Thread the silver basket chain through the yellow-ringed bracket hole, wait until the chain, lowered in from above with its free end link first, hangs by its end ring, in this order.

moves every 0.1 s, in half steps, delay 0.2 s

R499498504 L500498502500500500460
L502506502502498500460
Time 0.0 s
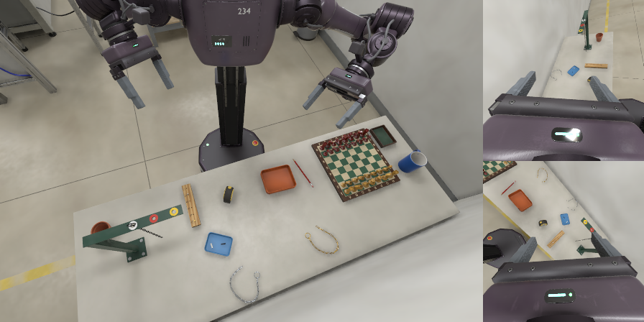C565 R448613344539578452465464413110e364582421 L556623341439548437448536577110e617631444

L506520501506496499460
R498500502 L515544496514490500500
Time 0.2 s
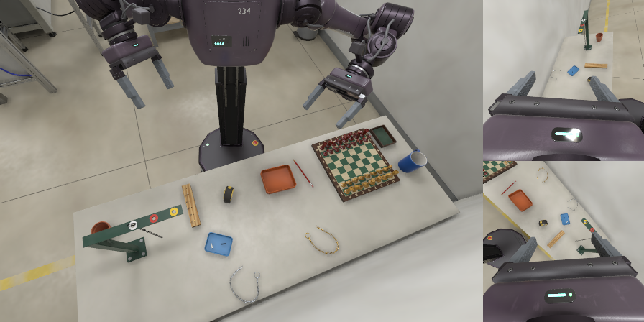C565 R448613344539578452465464413110e364582421 L556624341440549437448536577110e617631444

L524570492522484499500
R500500502 L528586490526480500460
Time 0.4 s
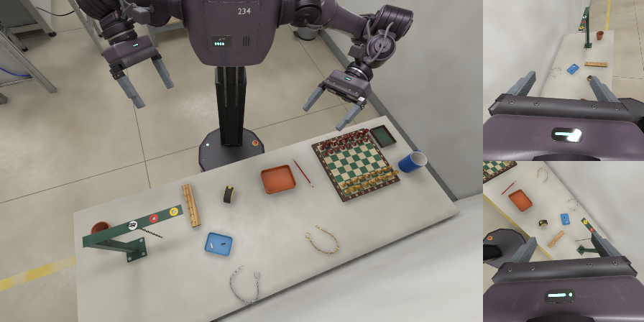C565 R448613344539578452466464413110e364582421 L557629340442552437445532577097e617630444

L530588491526478500467
L532588493527478498500
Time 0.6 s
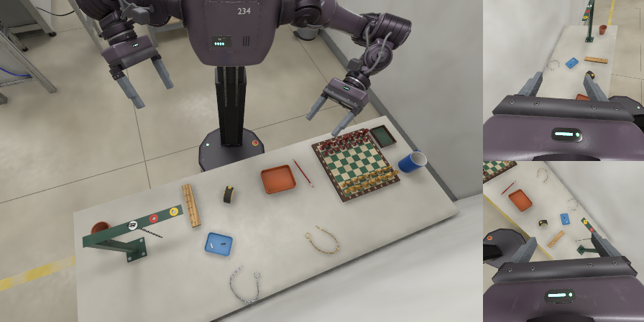C565 R448613344539578452465464413110e364582421 L561638338446558439439524576069e617630445

L532588491525478498500
L530588491525476498500
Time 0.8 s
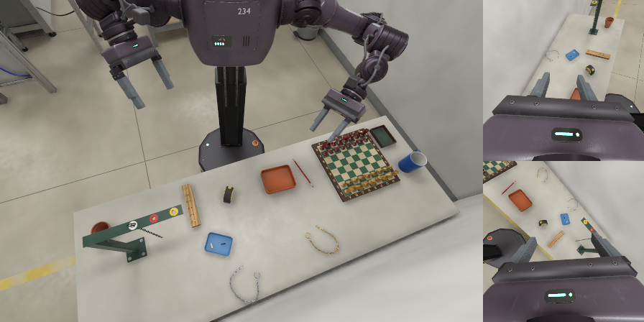C565 R448613344539578452465464413110e364582421 L564648337452565441433516573050e618628445

L530588493523476498500e512466486
L532586493523476498500
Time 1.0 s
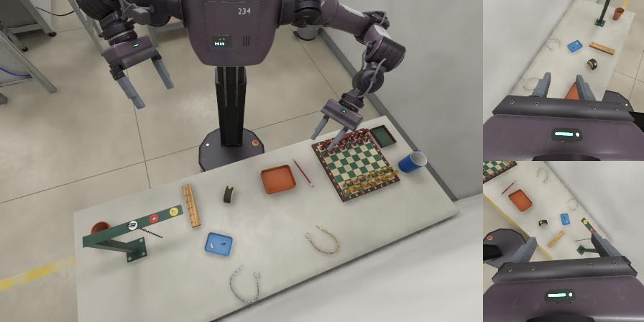C565 R448613344539578452465464413110e364582421 L567659336457570443427510568050e619626444

L530586491523474498500
L526576492519476497500
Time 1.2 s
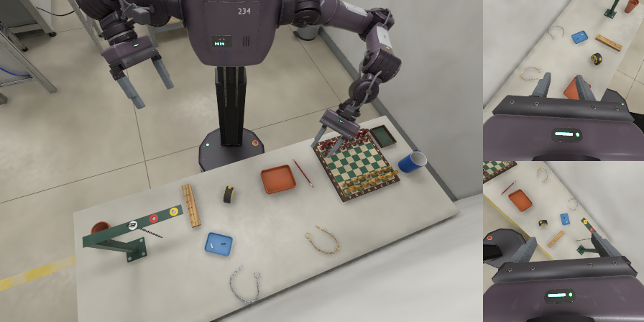C565 R448613344539578452465464413110e364582421 L571669335463576446421505561050e620621442

L523564494514478498500
L523556496512480498500e513384441
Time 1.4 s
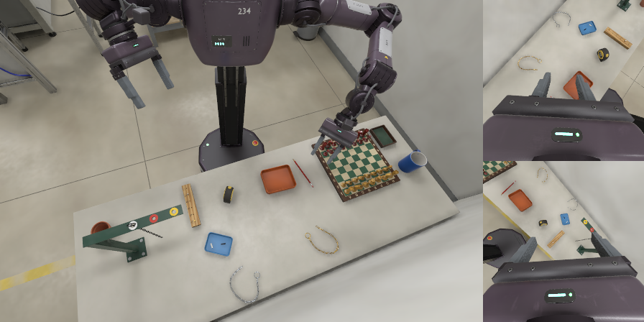C565 R448613344539578452465464413110e364582421 L574678333469580449416501554050e622615438

L527558496513480496500e499366415
L525568496515478496500e482394394
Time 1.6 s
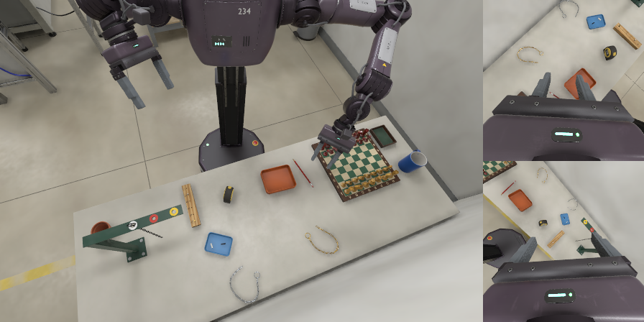C565 R448613344539578452465464413110e364582421 L577684332473583451412499547050e623603432

L521576493517476497500
L524580492515474496500
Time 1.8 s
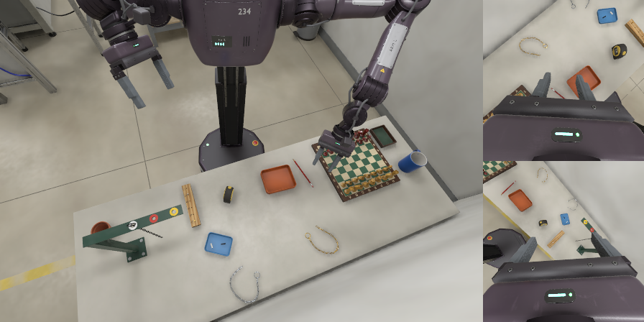C565 R448613344539578452465464413110e364582421 L580692332479586454408498539050e622591421

L528586492515472494500
L530586493515470494500e453496389
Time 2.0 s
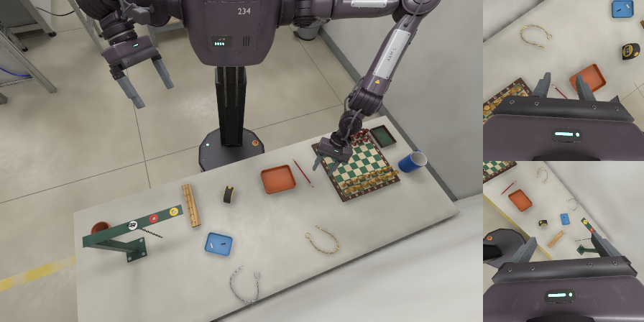C565 R448613344539578452465464413110e364582421 L583702330485589458404497529050e619588410

L523574494513474496500e437490385
L515550496509482495500e425478395
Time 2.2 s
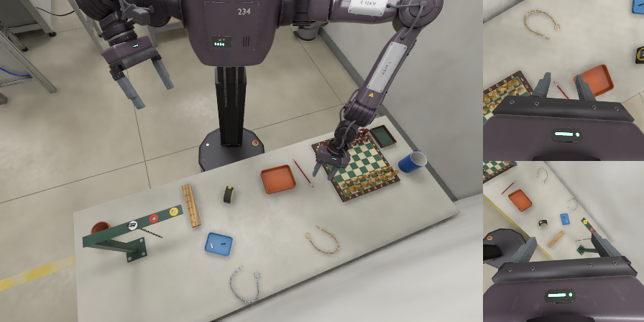C565 R448613344539578452465464413110e364582421 L587712329491592462402498518050e614588398

L508528499505488497500e410468401
L506508501e431476434
